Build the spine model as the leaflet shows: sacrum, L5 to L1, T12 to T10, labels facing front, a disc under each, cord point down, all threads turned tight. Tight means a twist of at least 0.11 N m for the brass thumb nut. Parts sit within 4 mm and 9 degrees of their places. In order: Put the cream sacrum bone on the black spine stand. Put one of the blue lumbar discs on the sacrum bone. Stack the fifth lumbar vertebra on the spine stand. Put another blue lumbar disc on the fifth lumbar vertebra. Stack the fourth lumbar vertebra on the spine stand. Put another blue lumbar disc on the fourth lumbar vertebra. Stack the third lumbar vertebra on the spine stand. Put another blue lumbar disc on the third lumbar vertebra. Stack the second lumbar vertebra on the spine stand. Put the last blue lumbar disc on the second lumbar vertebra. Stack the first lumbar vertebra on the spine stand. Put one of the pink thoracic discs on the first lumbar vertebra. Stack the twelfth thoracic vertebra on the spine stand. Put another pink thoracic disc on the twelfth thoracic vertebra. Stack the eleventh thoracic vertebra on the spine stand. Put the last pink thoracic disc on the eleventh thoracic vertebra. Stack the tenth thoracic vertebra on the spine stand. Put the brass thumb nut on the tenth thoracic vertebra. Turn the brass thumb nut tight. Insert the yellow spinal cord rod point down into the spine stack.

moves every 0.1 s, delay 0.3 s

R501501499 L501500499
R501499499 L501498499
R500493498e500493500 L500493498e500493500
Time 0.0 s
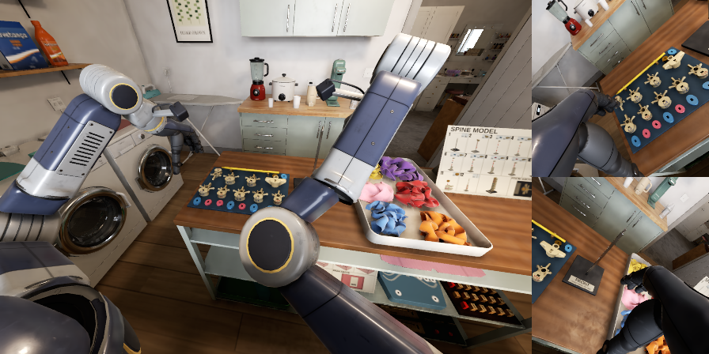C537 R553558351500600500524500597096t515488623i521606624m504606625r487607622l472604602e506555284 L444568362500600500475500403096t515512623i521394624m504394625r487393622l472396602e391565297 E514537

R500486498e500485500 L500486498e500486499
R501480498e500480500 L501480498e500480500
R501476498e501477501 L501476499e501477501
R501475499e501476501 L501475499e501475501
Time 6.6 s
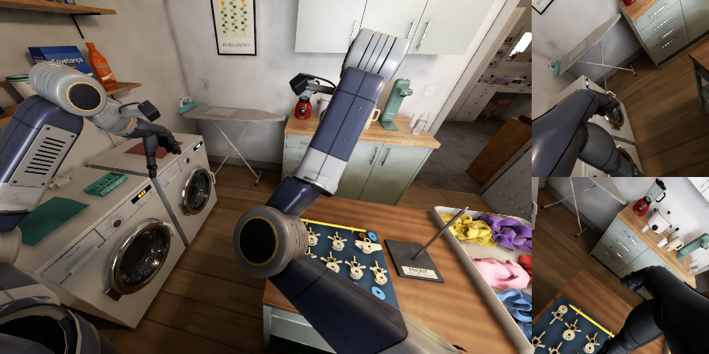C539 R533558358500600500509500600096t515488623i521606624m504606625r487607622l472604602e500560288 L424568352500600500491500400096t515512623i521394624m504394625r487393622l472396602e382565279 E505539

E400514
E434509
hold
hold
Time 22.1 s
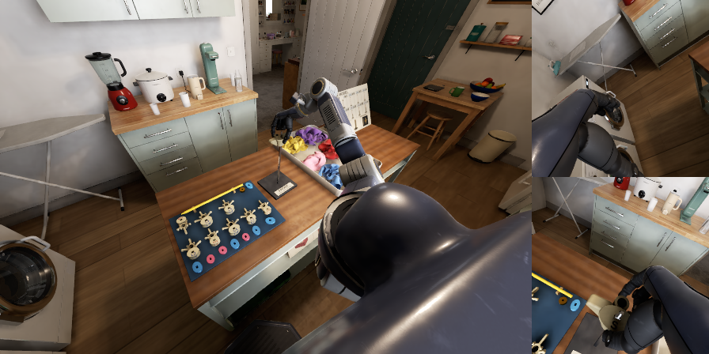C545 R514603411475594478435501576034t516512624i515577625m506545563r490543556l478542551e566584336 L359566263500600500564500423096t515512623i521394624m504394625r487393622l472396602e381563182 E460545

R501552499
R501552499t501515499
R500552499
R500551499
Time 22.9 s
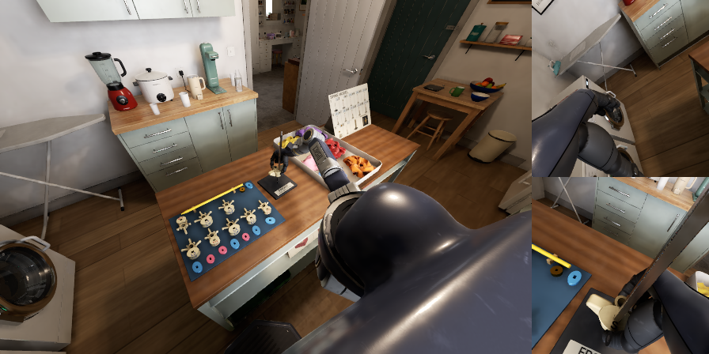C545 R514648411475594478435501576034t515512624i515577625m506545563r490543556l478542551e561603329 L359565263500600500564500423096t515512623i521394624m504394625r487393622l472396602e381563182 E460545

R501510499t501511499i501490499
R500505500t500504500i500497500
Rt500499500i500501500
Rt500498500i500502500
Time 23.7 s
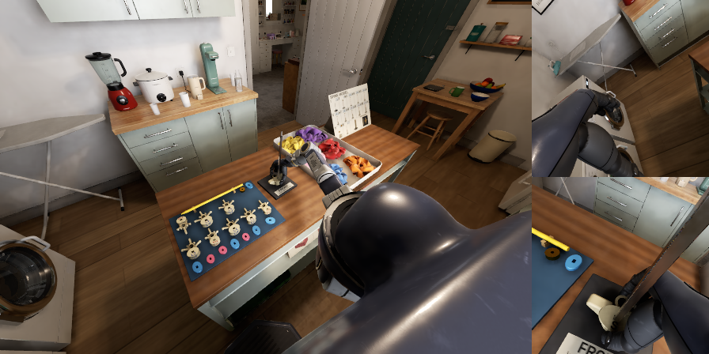C545 R514660411475594478435501576038t516510625i515579625m506545563r490543556l478542551e557606328 L359566263500600500564500423096t515512623i521394624m504394625r487393622l472396602e381563182 E460545

Rm500500506r500498507l500499504
Rm500500506r500499504l500499502
Rm500500505r500500504l501498504
Rm500499504r500500502l501499504
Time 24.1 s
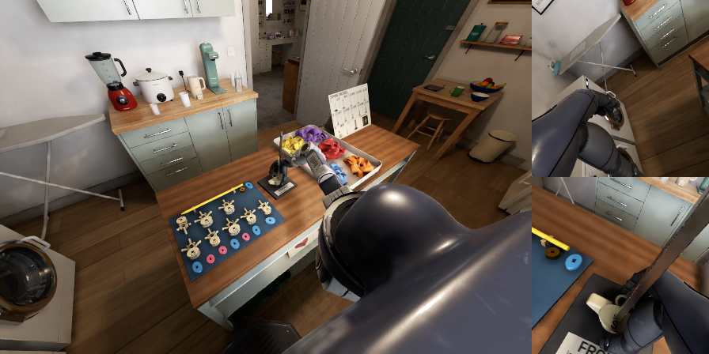C545 R514660411475594478435501576048t515504625i515589625m506544568r490542559l478541554e557606328 L359566263500600500564500423096t515512623i521394624m504394625r487393622l472396602e381563182 E460545

Rr500500502
Rm500500501r500500502
Rm500500501r500500502l500500501
R501499499r500499501
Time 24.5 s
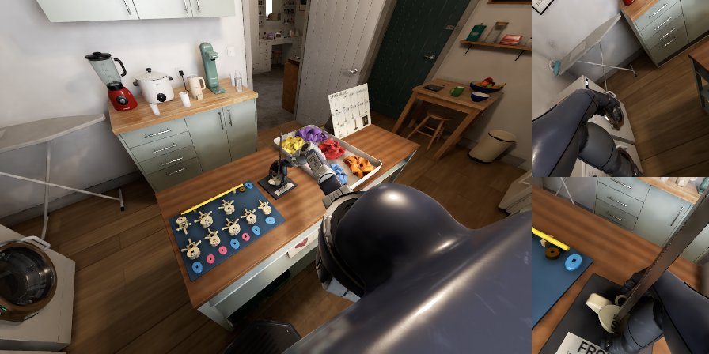C545 R514660411475594478435501576047t515504625i515589625m506544573r490541564l479539558e557606328 L359566263500600500564500423096t515512623i521394624m504394625r487393622l472396602e381563182 E460545

R502494500r500499501
R505487503
R512481509
R518479515
R517484514
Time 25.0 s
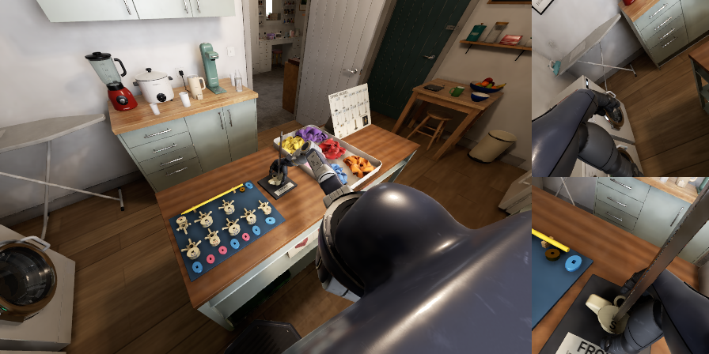C545 R515658411475594478435501576047t515504625i515589625m506543574r490540566l478539559e558606328 L359566263500600500564500423096t515512623i521394624m504394625r487393622l472396602e381563182 E460545

R512490510
R506495504
hold
hold
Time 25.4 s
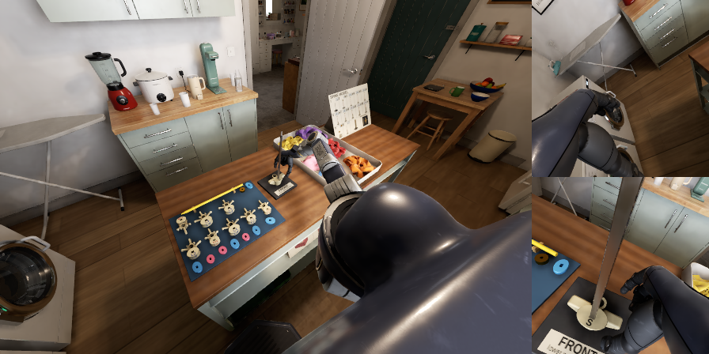C545 R521651416475594478435501576047t515504625i515589625m506543574r490540566l478539559e558599333 L359566263500600500564500423096t515512623i521394624m504394625r487393622l472396602e381563181 E460545

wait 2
Rt500498500i500503500
Rt500493500i500508500
Rt500488499i500513499
Rt501487498i501513498
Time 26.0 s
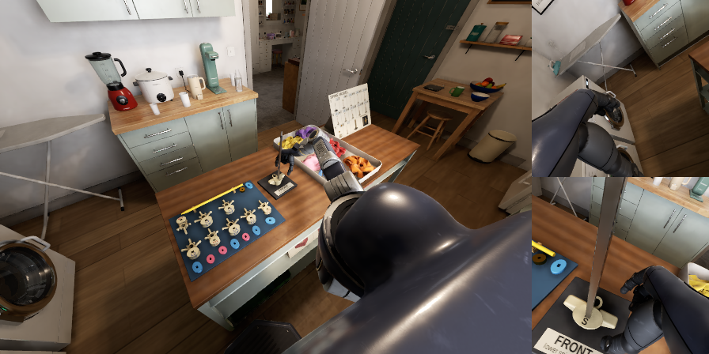C545 R522650417475594478435501576048t515504625i515590625m506543574r490540566l478539559e558597334 L359566263500600500564500423096t515512623i521394624m504394625r487393622l472396602e381563181 E460545

Rt501490498
hold
Ri500501500
hold
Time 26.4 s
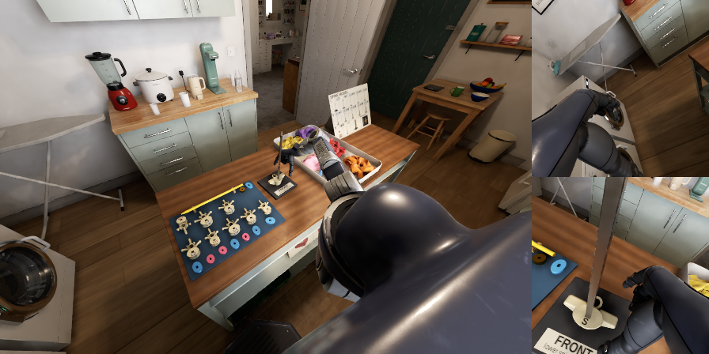C545 R522650417475594478435501576067t515492623i515604624m506543574r490540566l478539559e558597334 L359566263500600500564500423096t515512623i521394624m504394625r487393622l472396602e381563182 E460545

hold
hold
hold
hold
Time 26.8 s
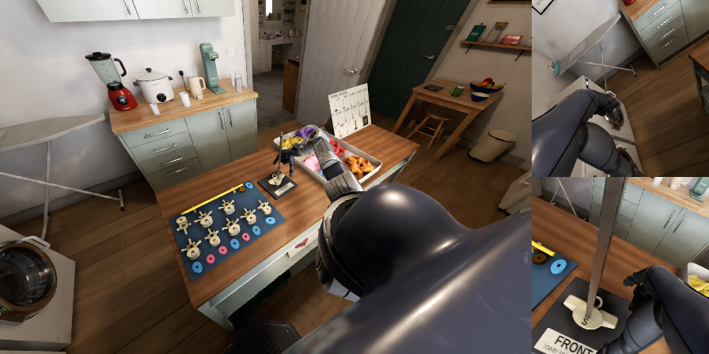C545 R522650417475594478435501576072t515488623i515606624m506543574r490540566l478539559e558597334 L359566263500600500564500423096t515512623i521394624m504394625r487393622l472396602e381563182 E460545

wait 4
R504501493500503500500t500506502i500498501
R508501486500507500500t500516502i500490502
R511501476500512500500t500517498i500489502
R512501468500515500500t500513496i500487499e526532456
R509502464500517500500t500509490i500489493e521532452
R505502463500517499500t501510485i500489488
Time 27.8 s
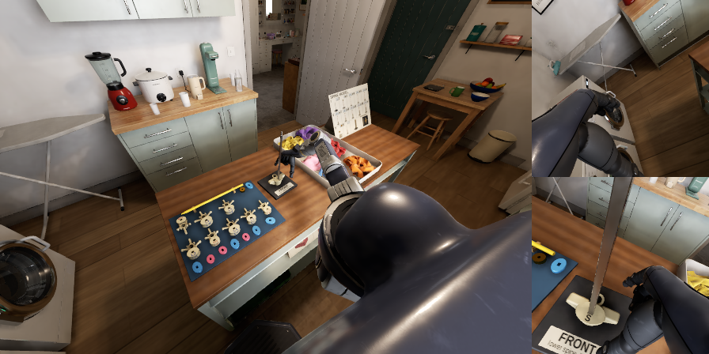C545 R524650413474594480441501581059t515498625i515599625m506543574r490540566l478539559e564605325 L359566263500600500564500423096t515512623i521394624m504394625r487393622l472396602e381563181 E460545

R500503463500518499500t501511487i501489484
R497503463500518500500t500505492i501491488
R493503463500518500500t499503497i500497494
R489504464500518499500t500502499i499502501
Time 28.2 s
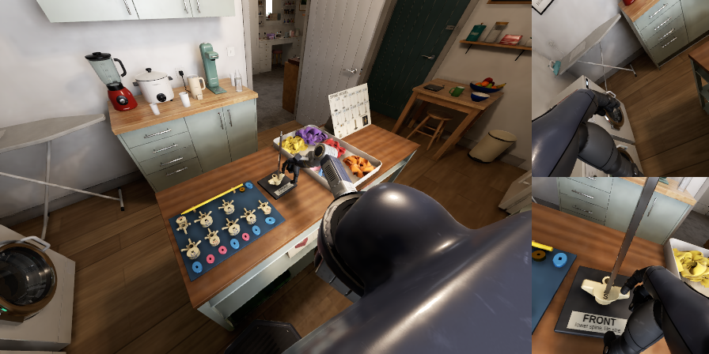C545 R527650400471595487461501592038t516511615i516584619m506543574r490540566l478539559e570615309 L359565263500600500564500423096t515512623i521394624m504394625r487393622l472396602e381563182 E460545

R484505465499517499500t500501499i500499500e456527460
R482506465499517499500e442525460
R480507464499518499500e438518457
R479507464499518499500
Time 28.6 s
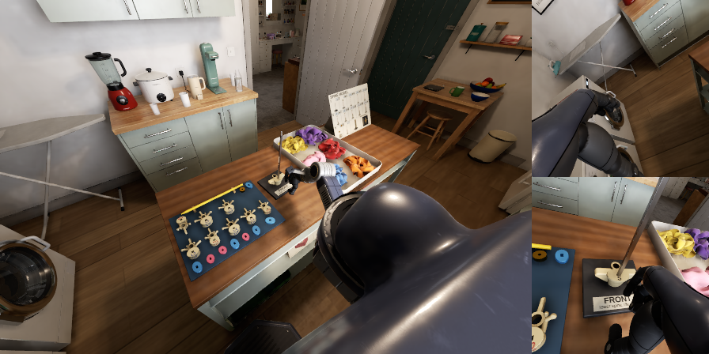C545 R524652385469595496488500599028t516518607i516577608m506543574r490540566l478539559e562628289 L359565263500600500564500423096t515512623i521394624m504394625r487393622l472396602e381563182 E460545

R479508463499518499500
R479508463499518499500
R479510464499517498500
R479513466499516498500
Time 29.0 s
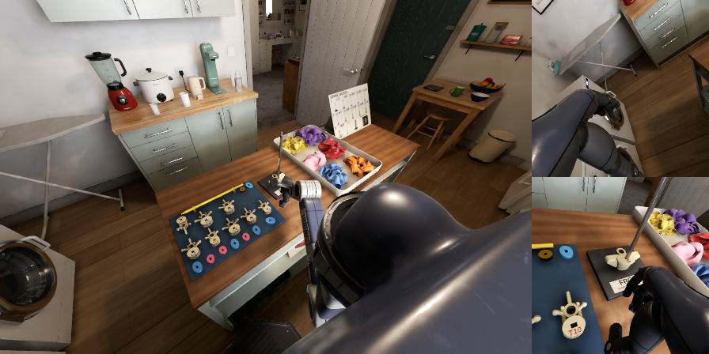C545 R515654369469595506519500598027t516518606i516575608m506543574r490540566l478539559e531636266 L359566263500600500564500423096t515512623i521394624m504394625r487393622l472396602e381563182 E460545

R485517475499511499500
R492519486500506499500
R498515495
hold
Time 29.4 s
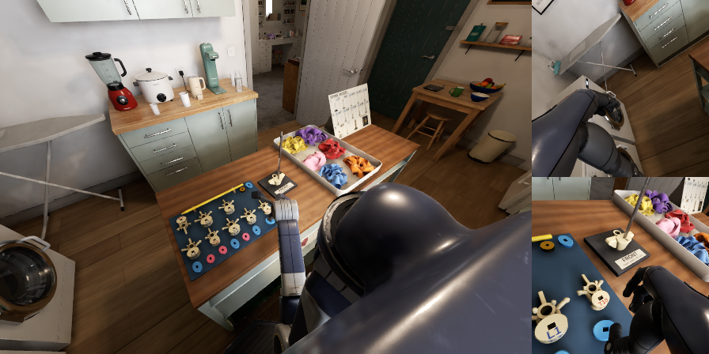C545 R507657356473595512541500591027t516518606i516575608m506543574r490540566l478539559e516631250 L359566263500600500564500423096t515512623i521394624m504394625r487393622l472396602e381563182 E460545

hold
hold
R501508501500499500500
R501516502500498500500
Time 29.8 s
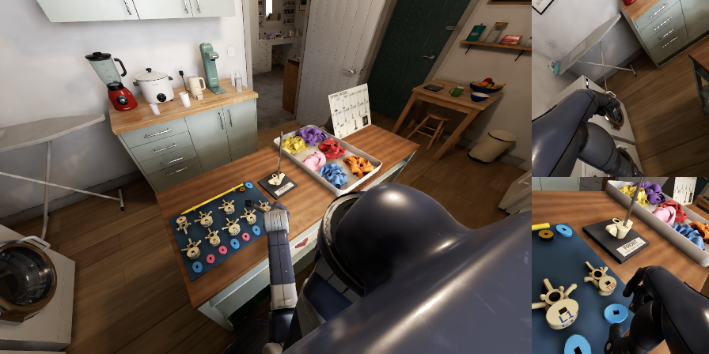C545 R505662352474596514546500589027t516518606i516575608m506543574r490540566l478539559e512627244 L359566263500600500564500423096t515512623i521394624m504394625r487393622l472396602e381563182 E460545

R501519502500498501500
R501517501
R501514500500499500500
R500510499
